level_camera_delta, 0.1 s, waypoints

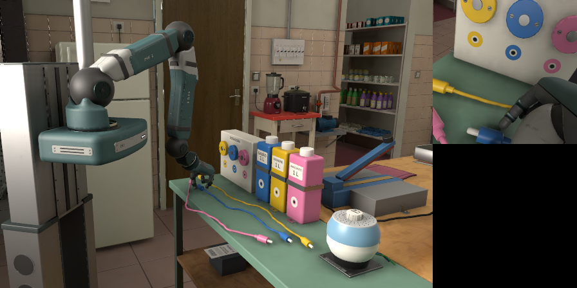R -52 470 1350, -12 91 39, 95 0 31, 16, tips 18 25 124, 15 69 125, 6 44 67. Base. Camera 488, 0 22 98, 100 -1 0

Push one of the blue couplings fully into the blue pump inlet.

R503476490500500500501t498500500i500501500m500500505 B501500500
